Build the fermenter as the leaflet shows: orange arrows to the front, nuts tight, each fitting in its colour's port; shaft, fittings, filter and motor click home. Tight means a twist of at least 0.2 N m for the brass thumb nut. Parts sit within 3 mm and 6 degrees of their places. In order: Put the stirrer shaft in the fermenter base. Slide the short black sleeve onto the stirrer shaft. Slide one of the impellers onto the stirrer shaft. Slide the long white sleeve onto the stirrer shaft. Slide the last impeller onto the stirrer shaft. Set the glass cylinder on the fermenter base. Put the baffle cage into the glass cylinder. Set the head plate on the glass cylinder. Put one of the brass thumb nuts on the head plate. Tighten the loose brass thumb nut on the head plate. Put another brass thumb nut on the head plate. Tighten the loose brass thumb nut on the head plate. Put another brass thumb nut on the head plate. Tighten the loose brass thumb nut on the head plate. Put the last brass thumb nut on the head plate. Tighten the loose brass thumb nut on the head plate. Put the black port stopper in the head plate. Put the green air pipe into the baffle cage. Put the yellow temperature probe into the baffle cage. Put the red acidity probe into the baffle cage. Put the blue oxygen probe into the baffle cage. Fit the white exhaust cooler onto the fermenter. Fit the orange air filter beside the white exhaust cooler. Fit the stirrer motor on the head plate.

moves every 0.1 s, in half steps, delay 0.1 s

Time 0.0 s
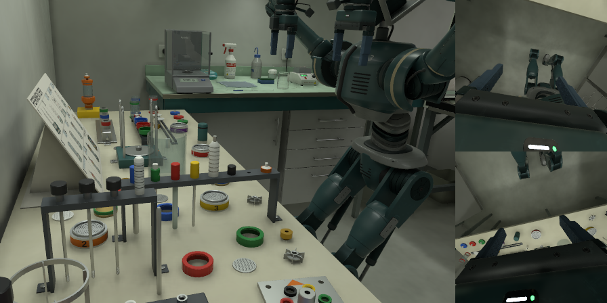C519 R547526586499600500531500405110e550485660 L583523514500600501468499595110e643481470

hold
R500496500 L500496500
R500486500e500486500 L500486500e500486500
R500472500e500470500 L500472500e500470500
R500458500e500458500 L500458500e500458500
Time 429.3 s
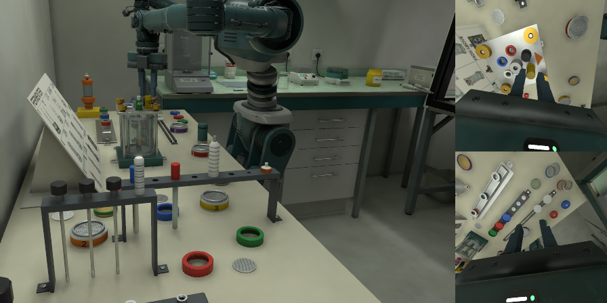C519 R411533678500600500524500597034e464500727 L442557547500600500599500483023e488498489

L500484500
hold
hold
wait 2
L501486498498500499513
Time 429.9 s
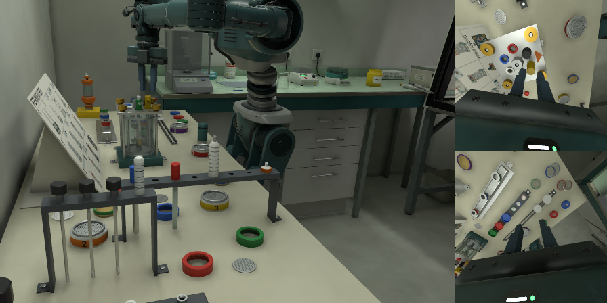C519 R411533678500600500524500597034e464500727 L442555547500600500599500483023e488497489

L501470494498498499500
L509472473500490500500
L517484447500482500500
L526498420500474500500
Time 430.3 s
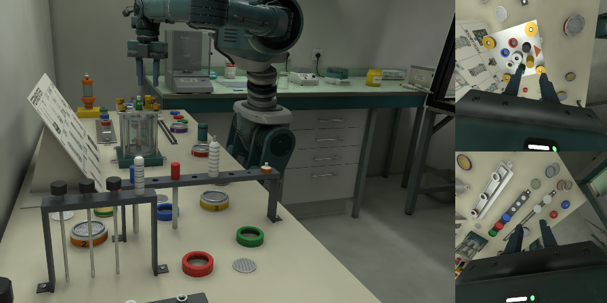C519 R411533678500600500524500597034e464500727 L444550541500600499599499490036e493495485

L529508406500468500500
L534514399500466500500
L534514399500466500500
L534512399500464500500e584504471
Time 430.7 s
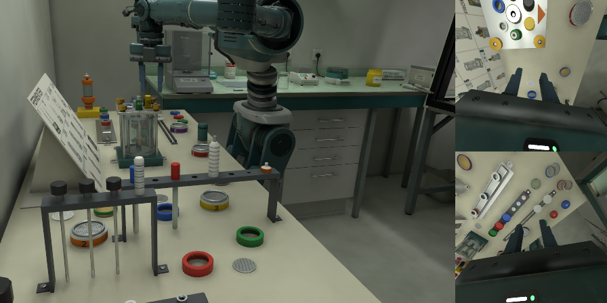C519 R411533678500600500524500597034e464500727 L451552520500600500599500514036e510497476

L534512399500464500500e583500477
L534512399500466500500
L532514398498466499500
L534514399498466499500
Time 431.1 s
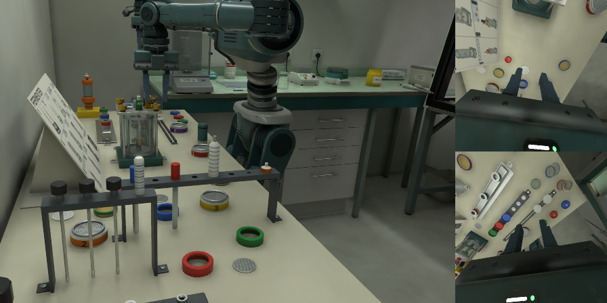C519 R411533678500600500524500597034e464500727 L458555499500600500592500539036e527498472

L534514399498466499500
L533512401500466500500
L531512400500464500500
L532512398500464500500
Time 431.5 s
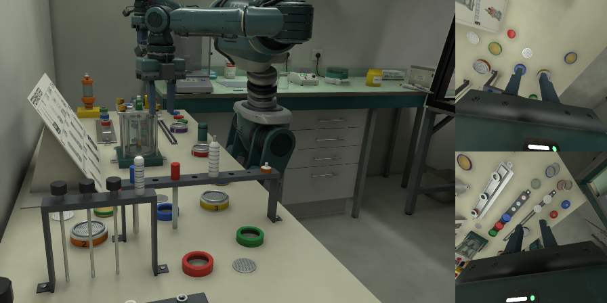C519 R411533678500600500524500597034e464500727 L465558478501600500579499561036e539500472

L534512399497466501500
L533512401497466501500
L533514401500466500500
L532512403500466500500
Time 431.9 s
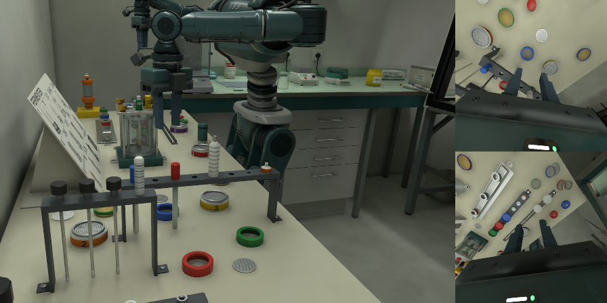C519 R411533678500600500524500597034e464500727 L472560456500600500561500579036e545501472

L527512409498470499500
L523512425498474499500
L517512443499480502500
L511514465499488502500
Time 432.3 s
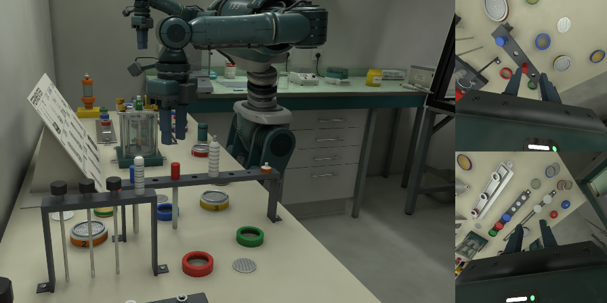C519 R411533678500600500524500597034e464500727 L478563440500600500544500590036e545502472

L507518481500494500500
hold
hold
L500500500
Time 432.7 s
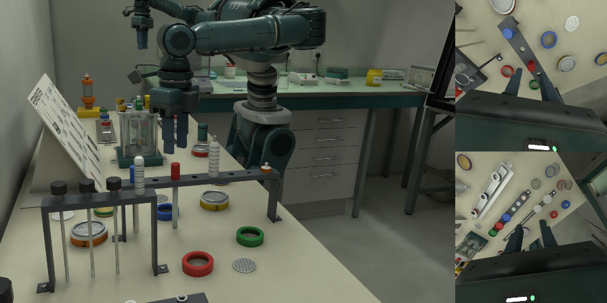C519 R411533678500600500524500597034e464500727 L479565438500600500542500591036e544502472

hold
hold
L499518502
L499534502e497500498
L499542502e494500499
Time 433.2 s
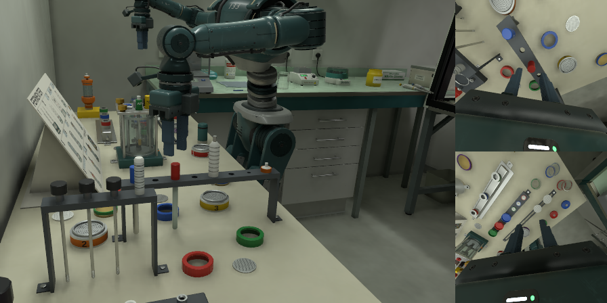C519 R411533678500600500524500597034e464500727 L479569438501600500542500591036e544502472

L497538501e493504500
L499534502e496504500
L500526500
L500512500
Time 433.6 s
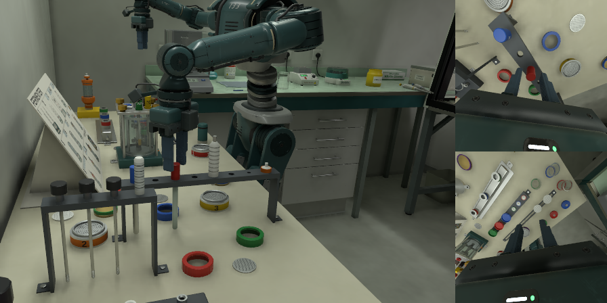C519 R411533678500600500524500597034e464500727 L479576438500600500542500591036e542503472

L500504500
hold
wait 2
L500500500500500500464
hold
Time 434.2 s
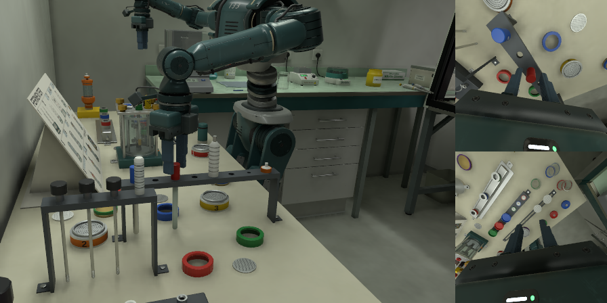C519 R411533678500600500524500597034e464500727 L479576438500600500542500591035e542503472

hold
hold
hold
hold
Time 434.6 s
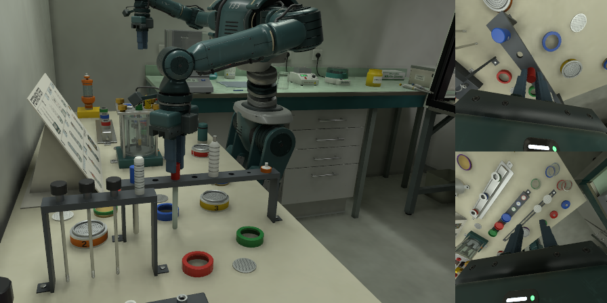C519 R411533678500600500524500597034e464500727 L479576438500600500542500591017e542503472

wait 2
L500470500
L500436500
L500408500
L500398500
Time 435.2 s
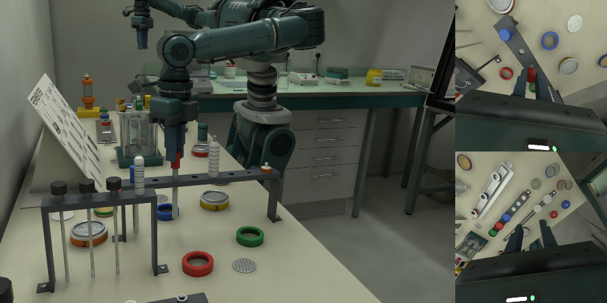C519 R411533678500600500524500597034e464500727 L478565438500600500542500591017e544501472

L501400498498498499500
L501410498
L500428500
L498446503498502499500
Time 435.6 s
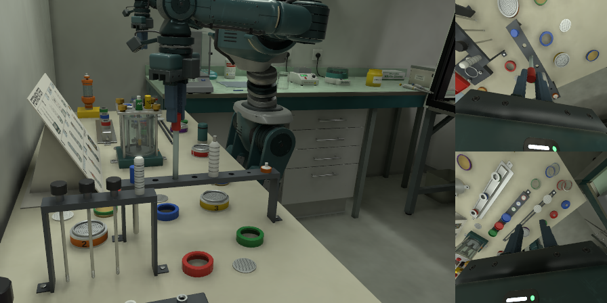C519 R411533678500600500524500597034e464500727 L479546438500600500541500591017e544499472

L490466524500508500500
L480478551500516500500
L470480575500524500500
L463476592500530500500
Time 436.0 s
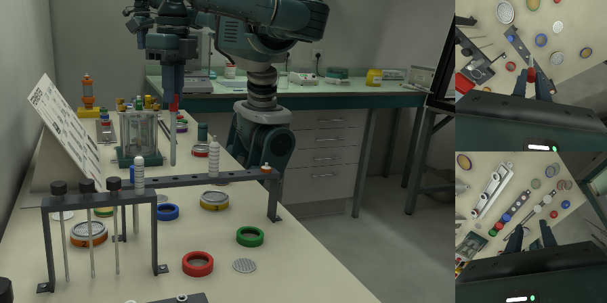C519 R411533678500600500524500597034e464500727 L475540447500600499551501586017e544498472

L460476600500532500500
L462476601500530500500e477486500
L460476600502530501500
L460476600503532499500
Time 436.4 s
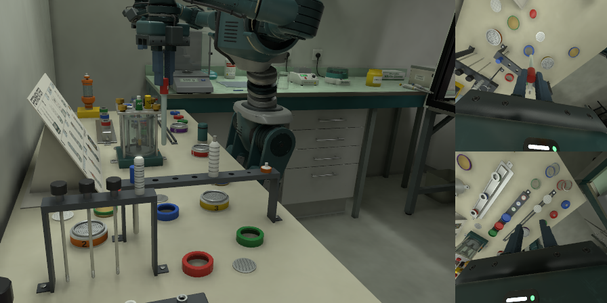C519 R411533678500600500524500597034e464500727 L466535468500600499569501572017e539495472

L460478600501532498500
L461478598500532500500
L460476600502532501500
L462476601502530501500e438476510
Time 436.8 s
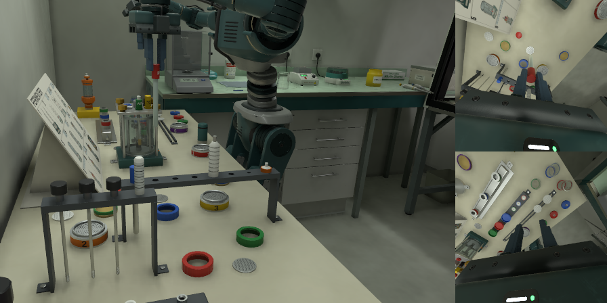C519 R411533678500600500524500597034e464500727 L458530489500600499584501554017e528493472

L460476600500530500500
L461476598500532500500
L461476598501532498500
L460476600502532501500
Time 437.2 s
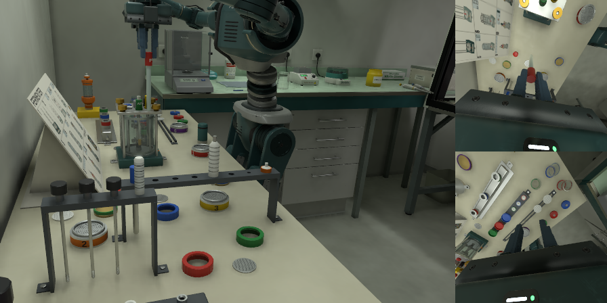C519 R411533678500600500524500597034e464500727 L449525511500600499594500533017e512488476

L460476600502530501500
L460476600500530500500
L460476600500532500500e424470551
L460476600500532500500
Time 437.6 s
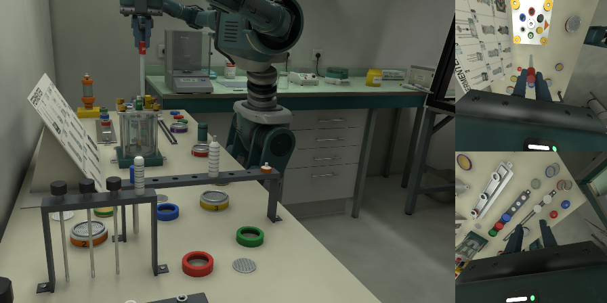C519 R411533678500600500524500597034e464500727 L440520532500600499599500511017e496483486

L461478598502530501500
L463484594502530501500e442466563
L469500581500526500500e455468557
L474516564500520500500
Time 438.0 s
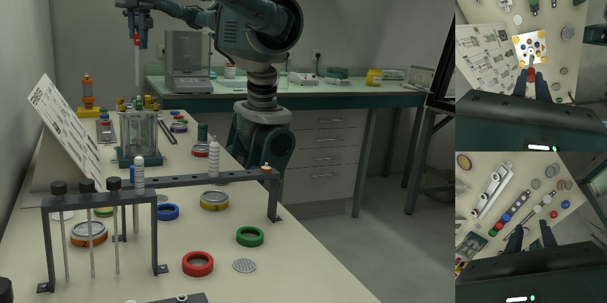C519 R411533678500600500524500597034e464500726 L433516551500600499599500489017e483476499

L484538539502512501500
L493556517502506501500
L498554503
L500540500
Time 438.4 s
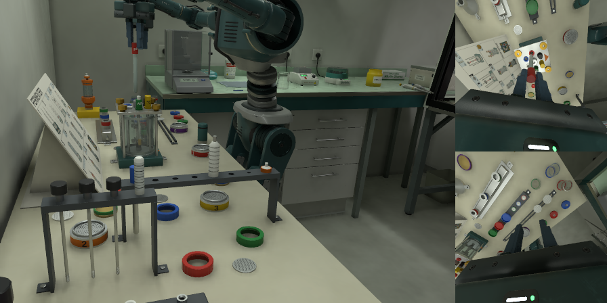C519 R411533678500600500524500597034e464500727 L430526557500600500599500483017e479480501

L500520500
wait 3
L500500500
hold
hold
L503512499
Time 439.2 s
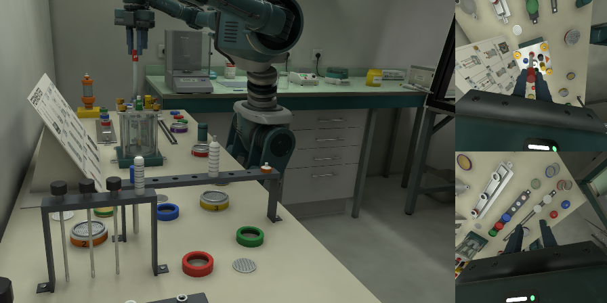C519 R411533678500600500524500597034e464500727 L430529557500600500599500483017e479481501

L503524499499500497500
L501528498
L500522500
L500512500
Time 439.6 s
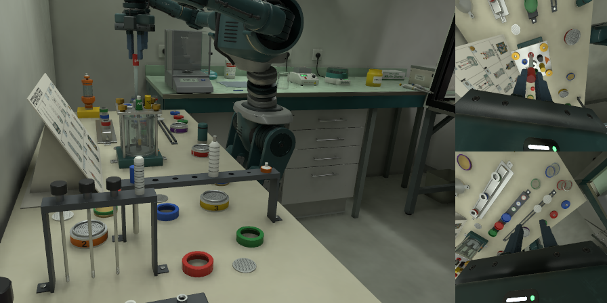C519 R411533678500600500524500597034e464500727 L430533556501600500599499483017e479484500

hold
hold
hold
L502526501
L502552501
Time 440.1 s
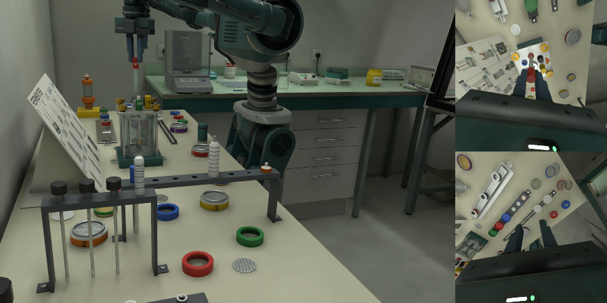C519 R411533678500600500524500597034e464500727 L430535556501600500599499484017e478485500

L500570500
L500570500
L500572500
L499568502
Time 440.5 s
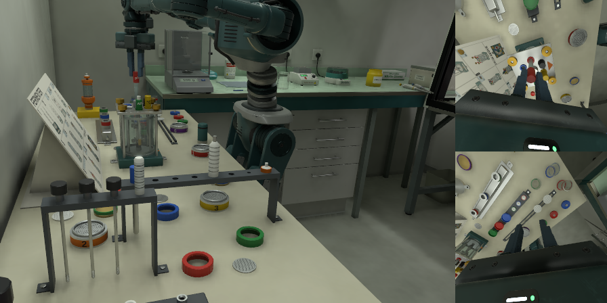C519 R411533678500600500524500597034e464500727 L431549556501600499599499484017e477492499

L499558502
L500542500
L502522501
hold
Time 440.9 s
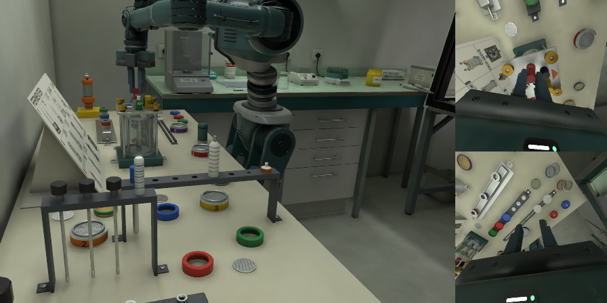C519 R411533678500600500524500597034e464500727 L431561556501600499599499484017e477497500

hold
L500508500
L500518500
L500524500
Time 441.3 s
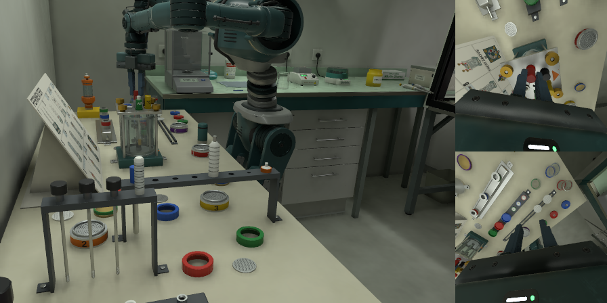C519 R411533678500600500524500597034e464500727 L431562556501600499599499484017e477498500

L500528500
L500538500
L502544501
L502544501
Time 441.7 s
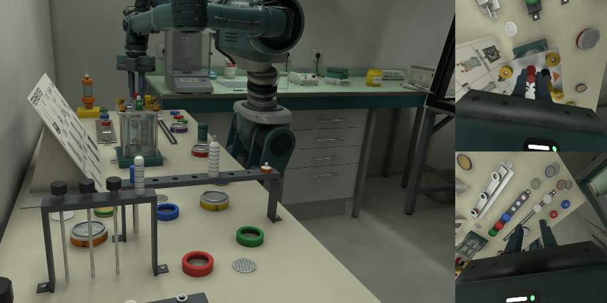C519 R412533678499600500523500597034e464500727 L431562556500600499599500484017e477498500

L502544501
hold
hold
L502548501
L502552501
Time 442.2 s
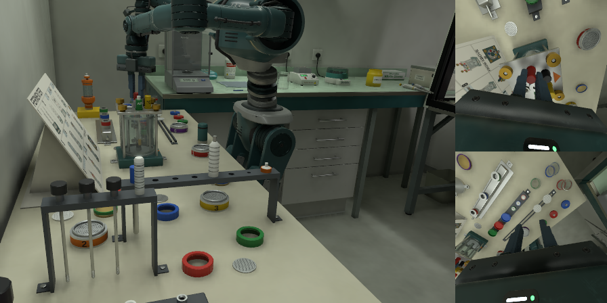C519 R412533678499600500524500597034e464500727 L431563556499600498599500484017e477498500

L502552501
hold
hold
hold
